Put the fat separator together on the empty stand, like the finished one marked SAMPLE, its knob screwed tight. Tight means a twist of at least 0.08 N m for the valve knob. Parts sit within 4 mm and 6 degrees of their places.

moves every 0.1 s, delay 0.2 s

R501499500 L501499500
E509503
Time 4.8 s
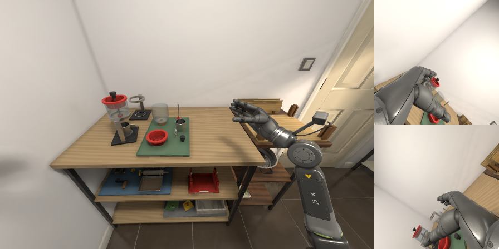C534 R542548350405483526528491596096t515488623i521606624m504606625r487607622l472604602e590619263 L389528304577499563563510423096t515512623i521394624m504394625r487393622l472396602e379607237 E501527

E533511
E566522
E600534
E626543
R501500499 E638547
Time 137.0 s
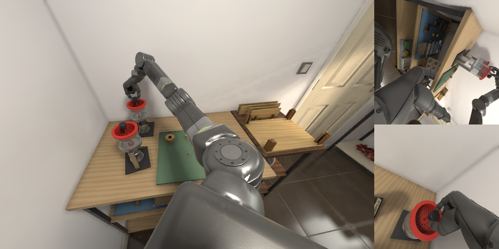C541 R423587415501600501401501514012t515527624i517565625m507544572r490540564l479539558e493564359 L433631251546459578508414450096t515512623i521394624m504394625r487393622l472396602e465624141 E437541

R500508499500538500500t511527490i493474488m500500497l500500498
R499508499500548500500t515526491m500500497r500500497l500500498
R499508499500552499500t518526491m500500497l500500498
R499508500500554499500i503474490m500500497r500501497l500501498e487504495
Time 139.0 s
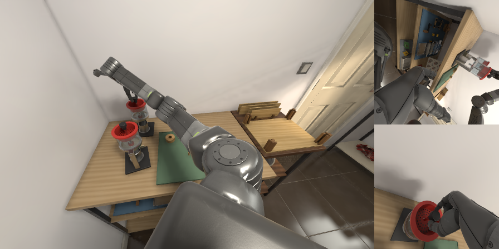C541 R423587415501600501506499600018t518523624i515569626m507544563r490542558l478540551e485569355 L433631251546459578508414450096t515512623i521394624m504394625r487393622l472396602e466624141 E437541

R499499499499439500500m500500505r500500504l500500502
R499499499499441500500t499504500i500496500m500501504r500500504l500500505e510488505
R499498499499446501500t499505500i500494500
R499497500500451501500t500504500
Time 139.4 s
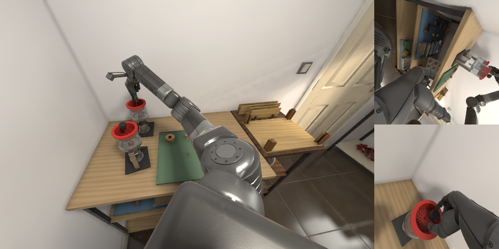C541 R423587415502600501439500579023t516520624i515574626m507543571r490541563l479539555e498572359 L433631251546459578508414450096t515512623i521394624m504394625r487393622l472396602e465624141 E437541

R499498499500461501500t500503501i500494500
R499499499500479500500t500503501i500494500
Rt500504500i501493500
R500499499500500500500t500505499i501494499
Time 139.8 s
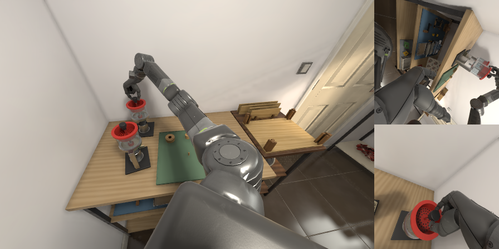C541 R423587415501600501402501520016t515525624i515569626m507543574r490540566l478539560e494564359 L433631251546459578508414450096t515512623i521394624m504394625r487393622l472396602e465624141 E437541

R501500499500505500500t501515495i502485495m500500498r500500498l501500498
R500503499500513500500t502525491i504475490m500500497r500500497
R500505499500519500500t503529489i505472488l501500497
R500507499501522500500t503529490m500500497r500500497l501500497
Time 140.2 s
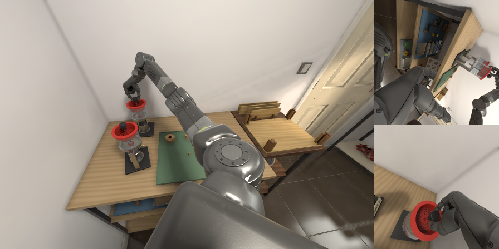C541 R423587415501600501400501509014t515525625i515566626m507544574r490540566l478539560e493563359 L433631251546459578508414450096t515512623i521394624m504394625r487393622l472396602e466624141 E437541

R501508499500527500500t504529490m500500497r500500497
R500508499500538500500m500500497l500500498
R500508500499549499500t506528490m500500497r500500497l500500498
R499508500500554499500e498508497
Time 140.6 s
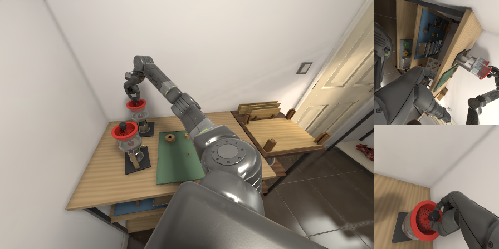C541 R423588416500600502406499534012t513527624i517564625m507544570r490540563l479539556e498569360 L433631251546458578508414450096t515512623i521394624m504394625r487393622l472396602e465624141 E437541

R498508499500554500500t507528490m500500497r500501497l500501498e487504495
R498508499500554500500e475499493
R499508499500554500500t507528490m500500497r500501497l500501498
R499508500500555499500
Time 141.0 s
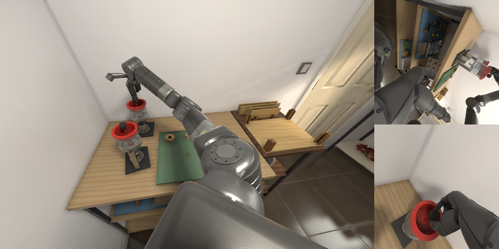C541 R423588416500600502451499587012t513527624i517565626m507544567r490540559l479540554e497572359 L433631251546458578508414450096t515512623i521394624m504394625r487393622l472396602e465624141 E437541

R498508500500552499500
R498508499500546499500t507528490m500501499r500501499l500501499
R498508499500540499500
R499505500499530499500t504514496i501485495
